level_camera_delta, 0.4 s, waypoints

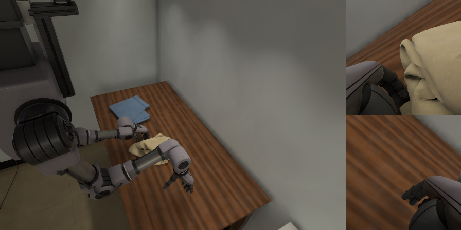R 47 852 505, -42 88 -21, 79 47 39, 96, tips 15 -12 123, 26 106 124, 5 106 125, -16 106 122, -40 102 103. L -159 989 917, 0 100 0, -75 0 -66, 40, tips 15 -19 125, 23 -74 125, 5 -75 125, -13 -74 122, -34 -75 110. Base. Camera 1015, 3 64 77, 100 -4 0

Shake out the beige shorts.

R500500500t500500500i500500500m500500500r500500500l500500500 L500510500t500500500i500500500m500500500r500500500l500500500
